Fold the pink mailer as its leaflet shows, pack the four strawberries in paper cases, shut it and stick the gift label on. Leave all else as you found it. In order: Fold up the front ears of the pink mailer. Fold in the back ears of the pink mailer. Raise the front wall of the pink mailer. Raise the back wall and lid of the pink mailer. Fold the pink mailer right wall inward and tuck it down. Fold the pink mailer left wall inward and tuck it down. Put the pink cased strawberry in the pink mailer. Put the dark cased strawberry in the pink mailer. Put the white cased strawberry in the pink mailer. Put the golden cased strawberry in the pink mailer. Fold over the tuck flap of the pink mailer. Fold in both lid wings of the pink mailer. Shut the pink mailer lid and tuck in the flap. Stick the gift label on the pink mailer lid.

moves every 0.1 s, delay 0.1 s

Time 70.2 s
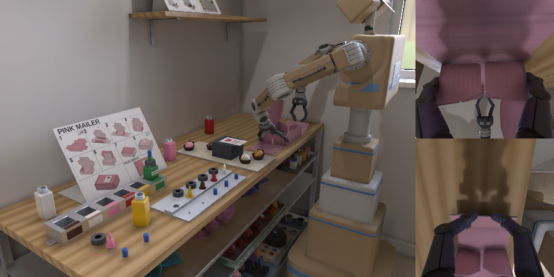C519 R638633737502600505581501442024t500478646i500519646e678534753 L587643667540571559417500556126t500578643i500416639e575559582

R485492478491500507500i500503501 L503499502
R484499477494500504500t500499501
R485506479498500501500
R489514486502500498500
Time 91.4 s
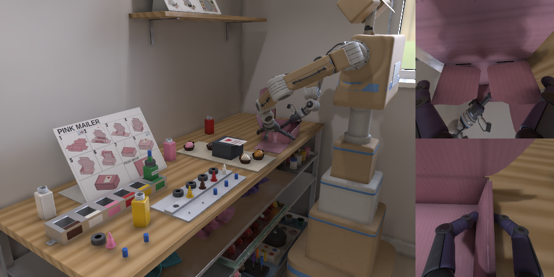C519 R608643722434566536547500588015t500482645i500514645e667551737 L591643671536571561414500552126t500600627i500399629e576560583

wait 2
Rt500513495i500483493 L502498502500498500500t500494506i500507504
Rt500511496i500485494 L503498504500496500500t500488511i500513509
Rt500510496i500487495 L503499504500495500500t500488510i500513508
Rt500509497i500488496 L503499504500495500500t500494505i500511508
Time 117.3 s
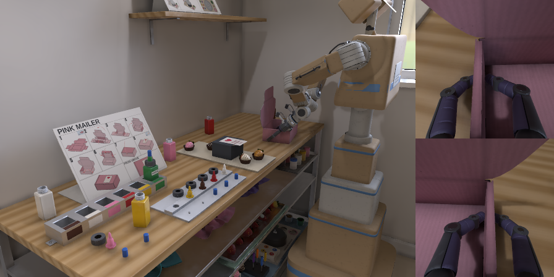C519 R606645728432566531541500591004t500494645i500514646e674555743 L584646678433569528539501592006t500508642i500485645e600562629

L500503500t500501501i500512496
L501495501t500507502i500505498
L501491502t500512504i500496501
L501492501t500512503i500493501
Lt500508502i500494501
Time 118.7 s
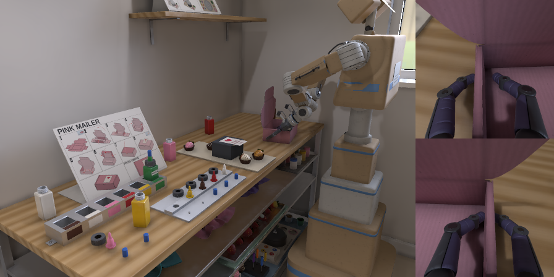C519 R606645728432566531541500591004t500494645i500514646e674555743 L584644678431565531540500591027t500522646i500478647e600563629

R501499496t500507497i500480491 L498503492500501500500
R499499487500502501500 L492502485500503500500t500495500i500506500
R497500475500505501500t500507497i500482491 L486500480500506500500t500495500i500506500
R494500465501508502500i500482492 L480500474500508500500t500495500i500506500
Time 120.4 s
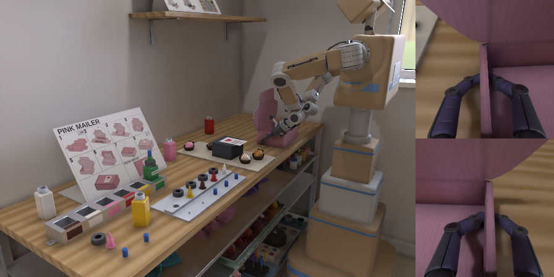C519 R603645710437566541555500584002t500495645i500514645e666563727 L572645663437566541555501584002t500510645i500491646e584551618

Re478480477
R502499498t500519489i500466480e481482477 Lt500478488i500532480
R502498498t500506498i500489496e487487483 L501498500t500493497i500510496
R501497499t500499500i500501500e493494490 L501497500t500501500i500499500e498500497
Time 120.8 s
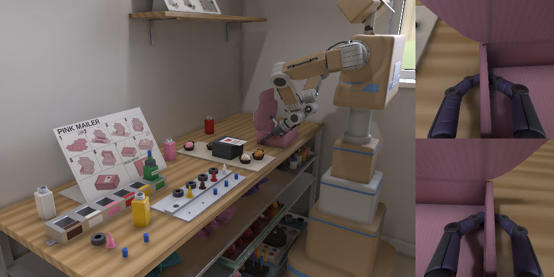C519 R603645710437566541555500584003t500494645i500514646e658556719 L572645663437566541555500584003t500510645i500491646e584551618

R501496499t500497500i500503500e497497496 L501496500t500503500i500497500e497501494
R502493499500500500500t500493500i500504500 L502493499500500500500t500505500i500494500e495500492
R505483497498500497500t500476500i500518500 L505483498498500497500t500519500i500480500e491494488
R508471496496501494500t500466500i500529500 L508473495496500494500t500531500i500469500
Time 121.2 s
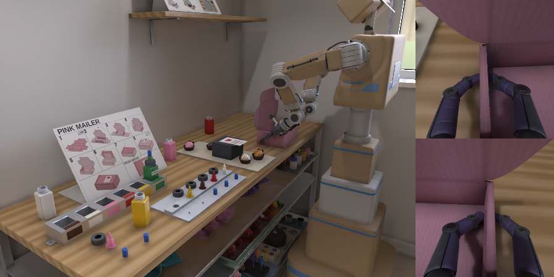C519 R603643709438567541555500584013t500488645i500518646e658554720 L572643663437567541555500584013t500515645i500486646e581551614

R513460494495501492500t500474500i500521500 L511462492495500492500t500524500i500475500e487486485
R517455496494501492500t500487500i500511500e497467514 L511457487495499491500t500512500i500486500e490479492
R522457509492506494500i500502500e497455516 L501463478498494492500e490470494
R526462523491512496500e502447520 L490473470501488492500e488466487
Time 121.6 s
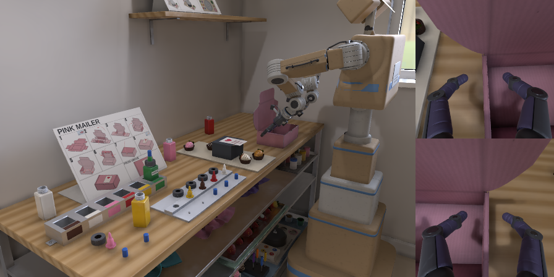C519 R609627707445576535555501583066t500458646i500541647e657540726 L576628659446576536554498584066t500542646i500459647e576542609

R530468533490515497500e510446526 L483482463502484491500e485472472
R532473537489516497500e520453533 L479486460502483491500
R533478538489516497500 L478488460503483491500
R530482535489515497500 L477487460503483491500
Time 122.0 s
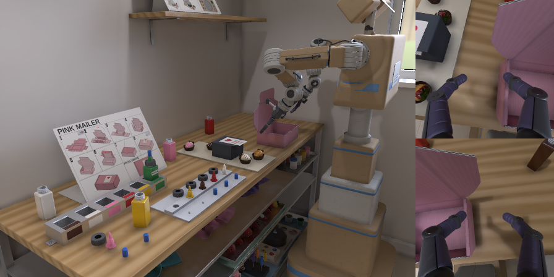C519 R621615721455583533571511570067t500458646i500541647e664522739 L568622643449581528534490593067t500542646i500459647e570533593

R519489522493510498500 L477487460504483491500
L477487459504483491500
L477489459504484491500
L476490460503484491500
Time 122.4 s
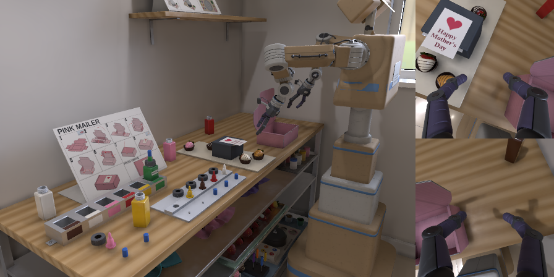C519 R627612728461587531579514560067t500458646i500541647e671519746 L559617626454586521509481598067t500542646i500459647e570528567

L476491461503484491500
L477490460503484492500
L477490460504483492500
L478491461504483491500
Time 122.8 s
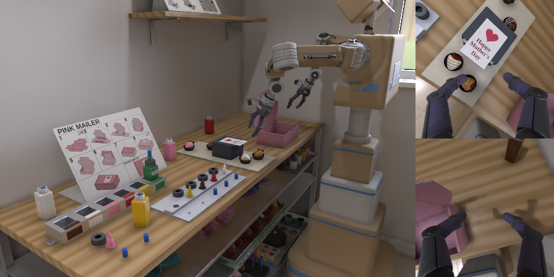C519 R627612728461587531579514560067t500458646i500541647e671519746 L549614609461591516484477596067t500542646i500459647e576527548

L476491460504483491500
L477492460503484491500
L477492460503484491500
L479492464503485492500
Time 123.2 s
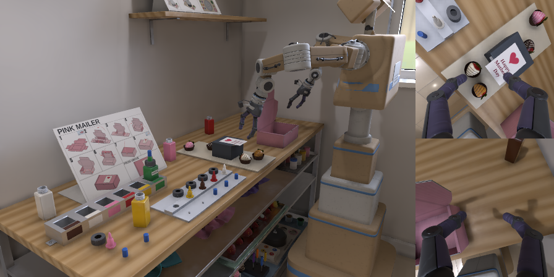C519 R627612728461587531579514560067t500458646i500541647e671519746 L539611592471595513458475587067t500542646i500459647e582527537

L488494478502491496500
hold
hold
hold
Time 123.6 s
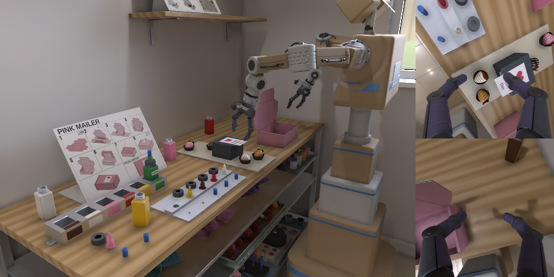C519 R627612728461587531579514560067t500458646i500541647e671519746 L534609585475596513448475581067t500542646i500459647e584527535

hold
hold
L502498501
L502498502
hold
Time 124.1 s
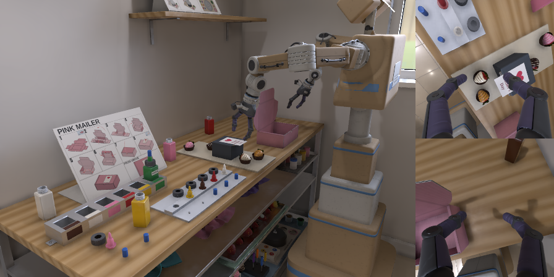C519 R627612728461587531579514560067t500458646i500541647e671519746 L534609585474596512448476582067t500542646i500459647e583527535

hold
hold
B499501497
B496503489
B493507477
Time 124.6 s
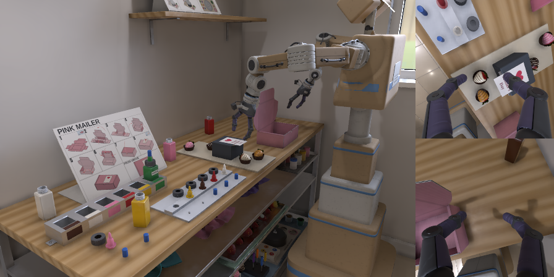C519 R627612728461587531579514559067t500458646i500541647e672519745 L534609586475596512448476582067t500542646i500459647e582527536

B489511465
B486515455
B482518445
B480521436
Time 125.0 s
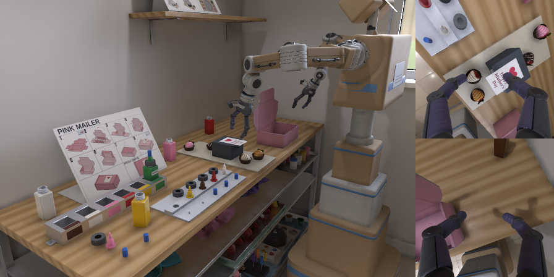C519 R639612727465587536585514551067t500458646i500541647e687519738 L531609595476596515457476587067t500542646i500459647e572527541

B478523429
B476526423
B475527420
B475527418
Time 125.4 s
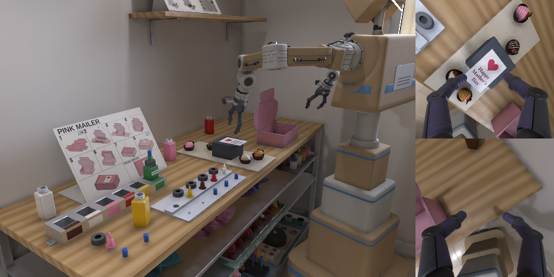C519 R661612721473587542594514532067t500458646i500541647e711519721 L528609615480596520476476594067t500542646i500459647e557527554

B475527417
B476526420
B477526423
B477525426
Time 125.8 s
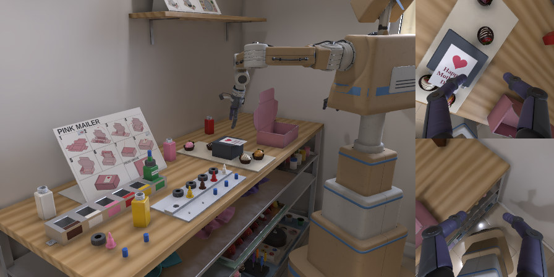C519 R684612710483587547599514509067t500458646i500541647e732519698 L529609638485596524499476597067t500542646i500459647e543527572

B480521435
B482518443
B485516452
B487513460
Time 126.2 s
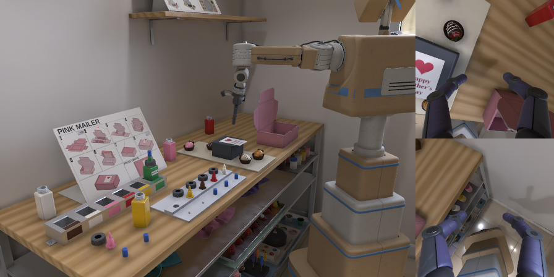C519 R699612697492587550599514491067t500458646i500541647e744519679 L534609654489596526517476596067t500542646i500459647e536527587

B491509473
B495505484
hold
hold
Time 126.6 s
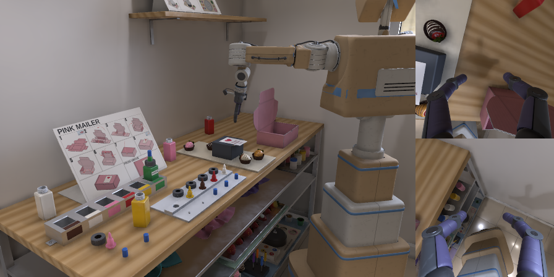C519 R704612691496586550598514484067t500458646i500541647e747519672 L537609660491596527523476594067t500542646i500459647e534527591

hold
hold
hold
L484505491499501504500
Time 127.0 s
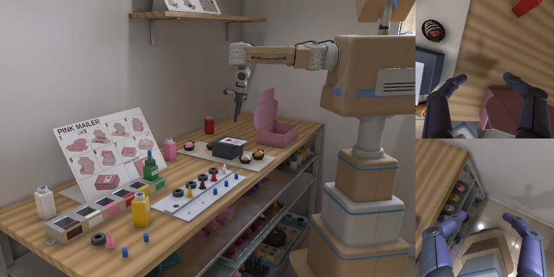C519 R704612692496587550598514484067t500458646i500541647e747519672 L537609661491596527523476594067t500542646i500459647e534527591

L468513484498503508500
L460516480498503510500
L458516480498503511500
L458514480498503511500
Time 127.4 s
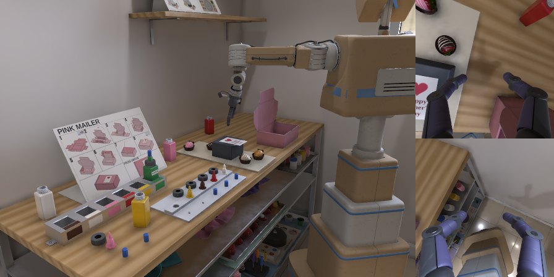C519 R704612692496587550598514484067t500458646i500541647e747519672 L523615655482595525529481594067t500542646i500459647e533529586

L458512479498503511500
L459509479499503511500
L458508479498503511500
L456506478498503511500
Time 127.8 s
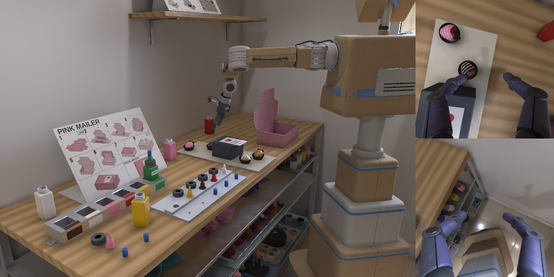C519 R704612692496587550598514484067t500458646i500541647e747519672 L505621646469592523535488593067t500542646i500459647e533531581

L456503479498503511500
L458502479498503511500
L460501480498503511500
L474500487499502508500
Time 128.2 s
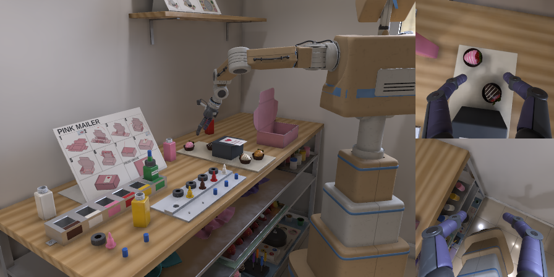C519 R704612692496587550598514484067t500458646i500541647e747519672 L486623638457588521541498591067t500542646i500459647e533532578

hold
hold
L502497499
L501500499t500504500i500496500
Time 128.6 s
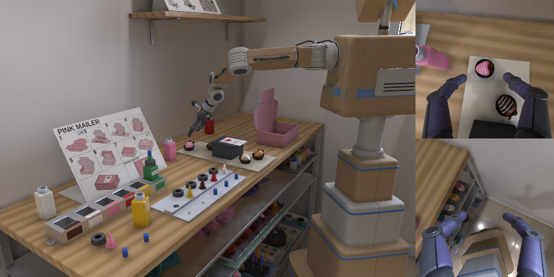C519 R704612692496587550598514484067t500458646i500541647e747519672 L482623636453586521542500591067t500542646i500459647e533532577

L497511501
L492524503i500496500
L490530505
L490531505501501500500
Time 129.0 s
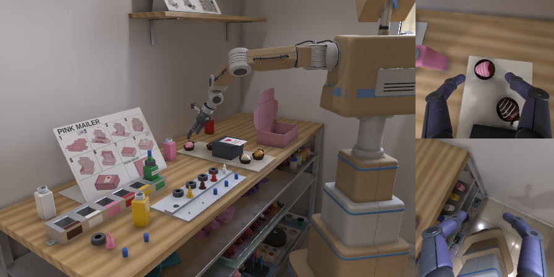C519 R704612692496587550598514484067t500458646i500541647e747519672 L479630636453586521542500591074t500546646i500455647e534536585

L493525503
L496521501
L498517500
L499513500
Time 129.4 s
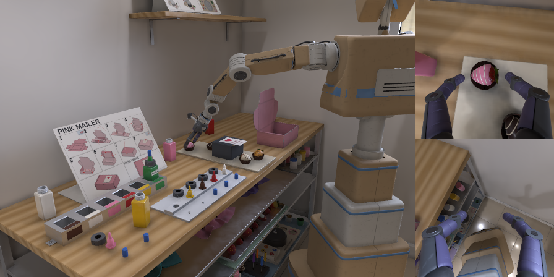C519 R704612692496587550598514484067t500458646i500541647e747519672 L476641638453586522542500591075t500546646i500455647e536542592

L500507500
hold
hold
R501499499 Lt500495500i500505500
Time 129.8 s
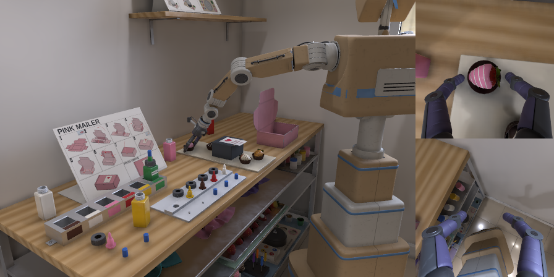C519 R704612692496587550598514484067t500458646i500541647e747519672 L475644638453586522542500591075t500546646i500454647e536544594

hold
Lt500495500i500505500
Lt500495500i500505500
Lt500495500i500505500
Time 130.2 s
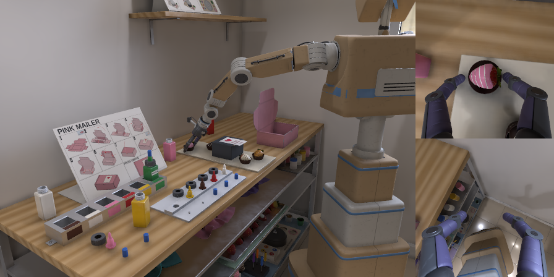C519 R704612692496587550598514484067t500458646i500541647e747519672 L475644638453586522542500591068t500540646i500456647e536544594

Lt500495500
Lt500495500i500500501
Lt500495500i500499500
Lt500495500
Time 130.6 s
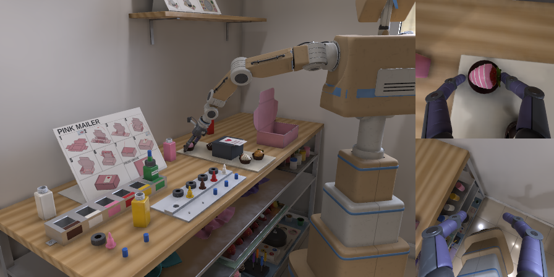C519 R704612692496587550598514484067t500458646i500541647e747519672 L475644638453586522543500591061t500534646i500456647e536544594

Lt500495500
Lt500495500
Lt500495500
Lt500495500
